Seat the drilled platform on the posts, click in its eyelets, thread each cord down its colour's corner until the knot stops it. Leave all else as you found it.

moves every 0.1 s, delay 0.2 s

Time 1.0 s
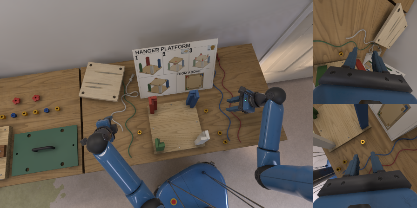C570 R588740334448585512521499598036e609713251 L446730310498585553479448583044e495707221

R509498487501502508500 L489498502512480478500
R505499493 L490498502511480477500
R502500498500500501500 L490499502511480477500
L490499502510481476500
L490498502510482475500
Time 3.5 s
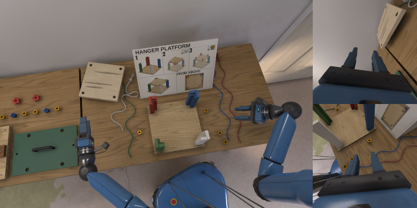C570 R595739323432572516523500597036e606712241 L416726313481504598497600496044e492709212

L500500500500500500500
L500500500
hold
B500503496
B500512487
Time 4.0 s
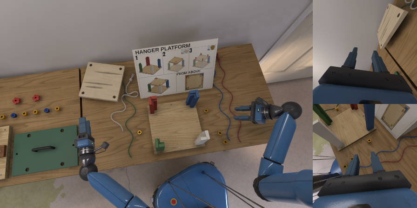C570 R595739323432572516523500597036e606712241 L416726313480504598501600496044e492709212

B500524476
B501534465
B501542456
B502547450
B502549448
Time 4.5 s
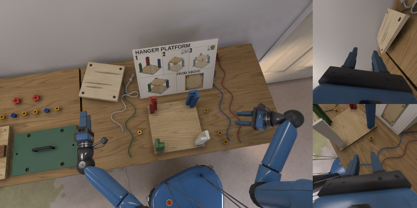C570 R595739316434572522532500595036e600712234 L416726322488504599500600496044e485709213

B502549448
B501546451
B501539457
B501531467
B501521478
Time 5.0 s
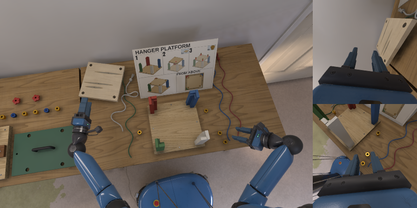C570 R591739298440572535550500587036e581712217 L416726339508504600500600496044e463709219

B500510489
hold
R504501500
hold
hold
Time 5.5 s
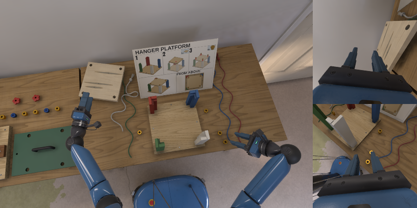C570 R590739293442572538555500584036e573712212 L417726344514504599500600496044e456709222

hold
hold
hold
hold
hold
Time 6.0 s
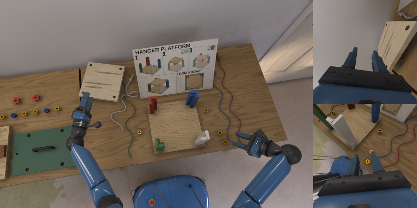C570 R590739293442572538555500584036e573712212 L417726344513504599500600496044e456709222

R501501500 L501501500
R500506500e500507500 L500507500e500507500
R499515500e500516500 L499515500e500516500
R499521500e500521499 L499522500e500521500
R500525500e499521499 L500525500e499521501
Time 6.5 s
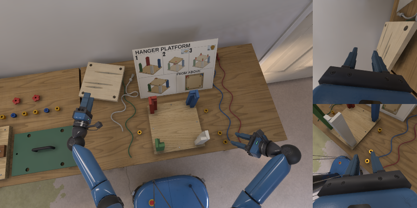C570 R590741293442572538555500584036e573713212 L418729344514504599500600496044e456710222

R500524500e499520499 L500523500e499520501
R500521499e500520500 L500520500e500520500
R500519499e500520500 L500519499e500520500
R500515500e501520501 L500515499e501520499
R500507500e501514501 L500507500e501514499
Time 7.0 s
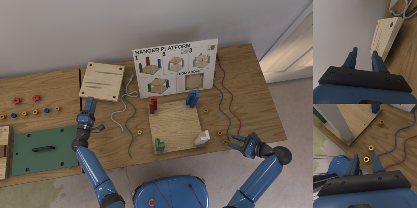C570 R590754293442572538554500584036e573725211 L418742344514504599500600496044e456721222

hold
hold
hold
hold
L500505501
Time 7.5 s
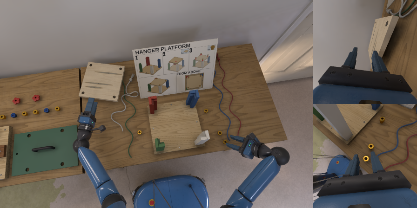C570 R590757293442572538555500584036e573731212 L418744344514504599500600496044e456727222

L501509502
L501511502500501500500
L501512501
L501512501
L502510501
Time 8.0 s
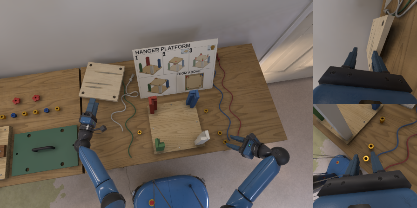C570 R590757293442572538555500584036e573731212 L418748344514504599500600496044e455727223

L501506501
hold
hold
hold
L500504501
L500509504
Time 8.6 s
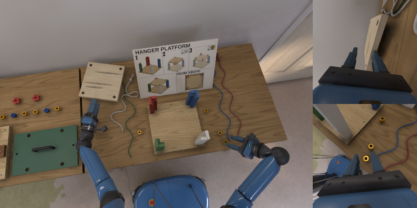C570 R590757293442572538555500584036e573731212 L419752345514504599500600496044e455726225

L500514509
L500518513
L501515519
L502509523
L503504525
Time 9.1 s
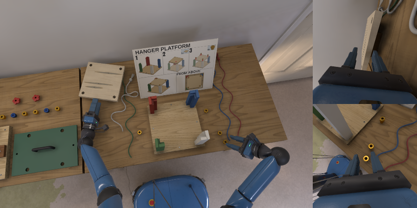C570 R590757293442572538555500584036e573731212 L419758349514503599500600497044e451724230

L504501524
L503499518
L502499511
L500500505
hold
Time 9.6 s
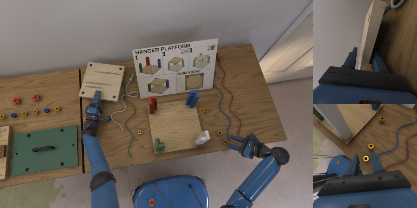C570 R590757293442572538555500584036e573731212 L420760361514503599500600497044e446715245

hold
L500500500500500500460
L500500500500500500460
L500499500500500500460
hold
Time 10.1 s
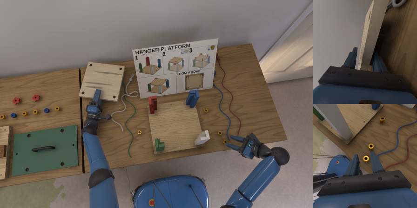C570 R590757293442572538555500584036e573731212 L420761362514503599500600497044e445713247

L500500500500500500460
hold
hold
hold
hold
hold
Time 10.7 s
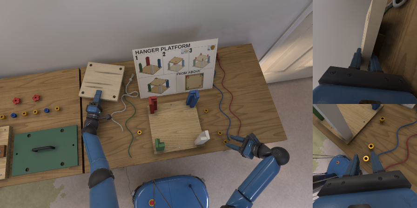C570 R590757293442572538555500584036e573731212 L420760362514503599500600497024e445713247

L500497500501500500500
L500493500502500500500
L501487499503501500500
L502478497506503499500
L503468493508505498500
L505460490508507498500
L507452486507510499500
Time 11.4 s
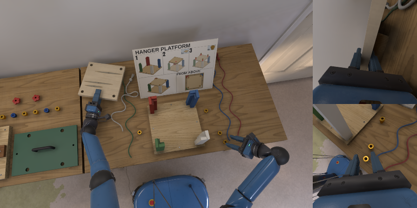C570 R590757293442572538555500584036e573731212 L421756362517500599500600500025e446715244

L509448482506512499500
L511449479505512499500
L514452478504513499500
L520459478503514499500
L527467478502515499500
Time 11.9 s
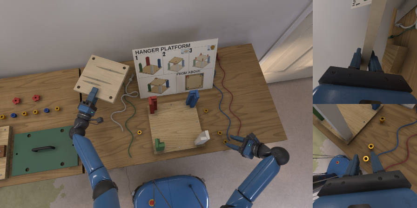C570 R590757293442572538555500584036e573731212 L425732354536492593503600507025e448721234

L535476478502516499500
L541483479502516499500
L548491479502516499500
L553497479502517499500
L555500479502517499500
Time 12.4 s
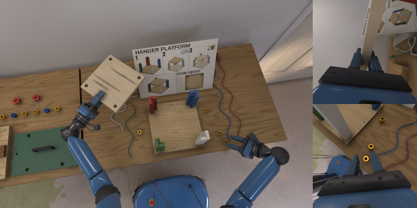C570 R590757293442572538555500584036e573731212 L441717342561493579505600505025e451723230

L555500479502517498500
L555500478502517498500
L555500478502517498500
L555501478502517498500
L554501478501517498500
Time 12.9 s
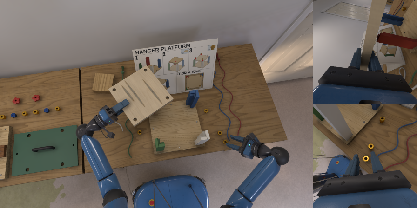C570 R590757293442572538555500584036e573731212 L471718330584493554506600504025e458726227

L550500479501516498500
L544500481501515498500
L536500484501512498500
L528499487501509498500
L519499490501506498500
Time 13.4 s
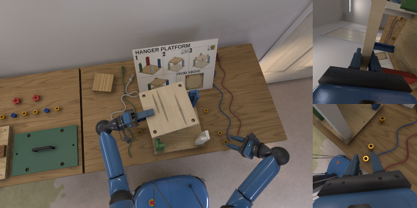C570 R590757293442572538555500584036e573731212 L496719319596492528507600502025e464727226

L512499494501504498500
hold
L501498499
L500498499500500497500
hold
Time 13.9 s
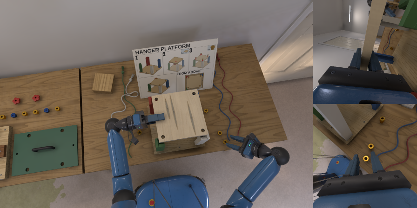C570 R590757293442572538555500584036e573731212 L508720314599492515508600501025e466727226

hold
hold
L500498500501500498500
L500500500
L500503500
L500507500
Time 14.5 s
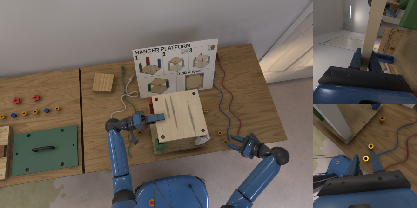C570 R590757293442572538555500584036e573731212 L508720313598491515509600501025e466727226

L500510500501500497500
L500511500
L500510500
L500508499
L500507499
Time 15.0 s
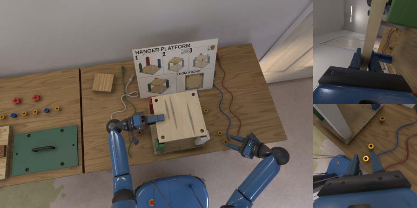C570 R590757293442572538555500584036e573731212 L508724314598489515510599502025e466727227

L500508500
R500500500 L500505500
L501503500500500501521
hold
hold
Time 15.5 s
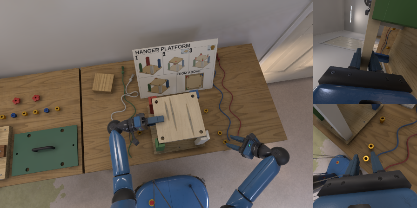C570 R590757293442572538555500584036e573731212 L508729314598489515510599502025e466727227

hold
hold
hold
hold
hold
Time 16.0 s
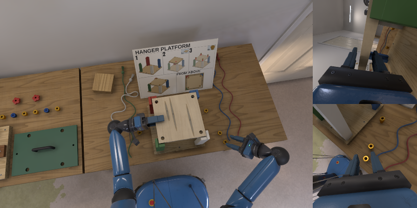C570 R590757293442572538555500584036e573731212 L508730314598490515510600502046e466727227

hold
L494499499
L488499498
L480500497499499501500
L474501496497499501490
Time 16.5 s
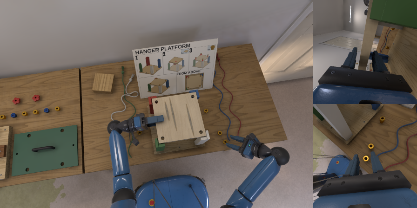C570 R590757293442572538555500584036e573731212 L507730314598490515510599502046e466727227

L472503495492498503500
L475505495487496506500
L482509496481493508500
L488512496476491508500
L492513497474488508500
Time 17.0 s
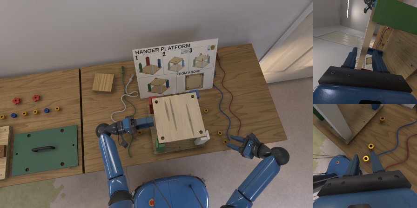C570 R590757293442572538555500584036e573731212 L494731312598497520505599490039e463727225

L493513498472485507500
L493513498472483505500
L493513498473482504500
L493513498474481503500
L492513498475479501500
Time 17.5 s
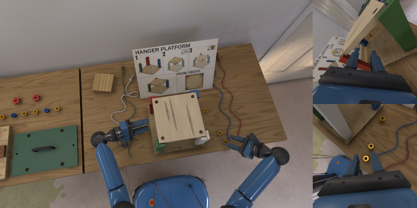C570 R590757293442572538555500584036e573731212 L489739310589525537500582443036e466730214

L492513498476478500500
L492512497477477499500
L492512497479476498500
L491512496480475497500
L491512496481473496500
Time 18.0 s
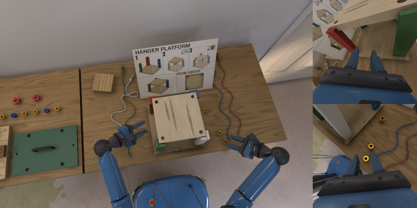C570 R590757293442572538555500584036e573731212 L485745309572547551525551418036e470731205

L491513496482472495500
L491513496484472494500
L491512496486472494500
L491510496489475495500
L493508497492479495500
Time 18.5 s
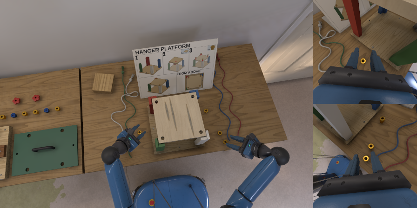C570 R590757293442572538555500584036e573731212 L479753307545565561572514432036e473731195

L495505497494485496500
L497503498497491498500
L499502499499495500500
hold
L500499500500500500500
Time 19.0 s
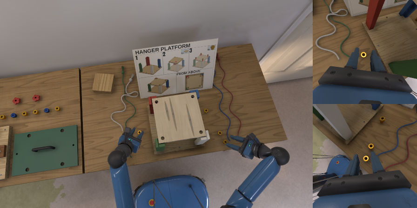C570 R590757293442572538555500584036e573731212 L476757305528572564592500460036e474730191

hold
R500501500 L500501501
R498506501 L501506502
R496512502 L502512504
R494519502500501500500 L503519506500501500500
R494523503 L503523507
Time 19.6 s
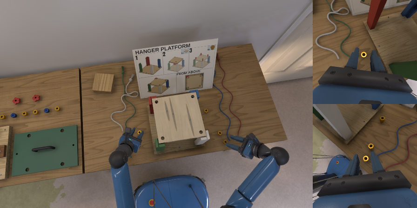C570 R590758293442572538555500584036e573731211 L476758306527572564592500461036e474730191

R495518503 L502518505
R497511502 L501511503
R499505500 L501505501
hold
hold
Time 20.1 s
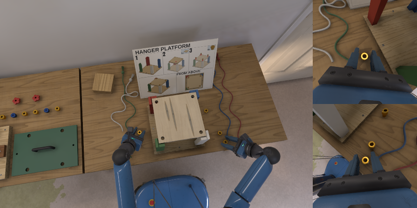C570 R587768295442572538555500583036e572730210 L477768309528572564592500460036e473731192

R500500500500500500479 L500500500499500500479
hold
hold
hold
hold
